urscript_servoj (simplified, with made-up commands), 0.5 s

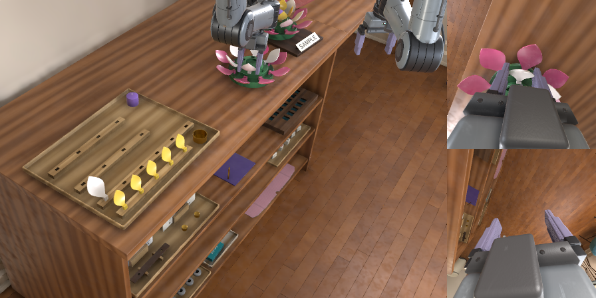R joints -26 -5 10 119 4 -92 -15, 273 -296 175, 0 0 -100, 0 -100 0, 94. L joints 3 -4 -32 72 42 -94 150, 332 91 74, -26 8 -96, 35 94 -1, 50. Torso joints 674. Base. Camera -1085 437 1071, 71 -14 -69, -14 -99 6
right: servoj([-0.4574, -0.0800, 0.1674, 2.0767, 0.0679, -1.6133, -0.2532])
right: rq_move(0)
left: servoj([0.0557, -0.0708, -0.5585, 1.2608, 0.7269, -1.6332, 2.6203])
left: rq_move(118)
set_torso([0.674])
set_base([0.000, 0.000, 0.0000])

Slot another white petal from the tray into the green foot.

left: servoj([0.0376, -0.0878, -0.5297, 1.2484, 0.7181, -1.5728, 2.6067])
left: rq_move(143)
set_base([0.000, 0.000, 0.0001])
